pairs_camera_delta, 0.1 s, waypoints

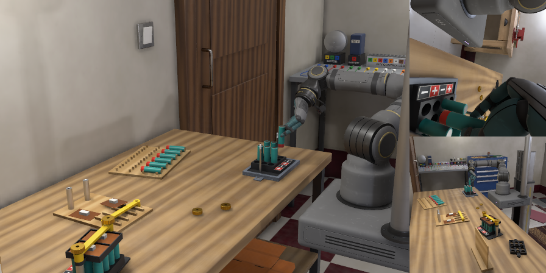R 237 -11 1552, -68 69 23, -2 30 -95, 6, tips 12 26 104, 13 51 105, 6 38 53. Base. Camera 573, -3 -95 -30

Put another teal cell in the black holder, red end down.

position x=+0 y=+16 z=+5 rotation rx=+0.0 ry=+0.1 rz=-0.2 grip=-6 thumb thumb_x=+1 thumb_y=+12 thumb_z=-4 index index_x=+1 index_y=-11 index_z=-4 middle middle_x=+0 middle_y=+0 middle_z=+0 | base forward=+0 left=-1 turn_left=+0.0
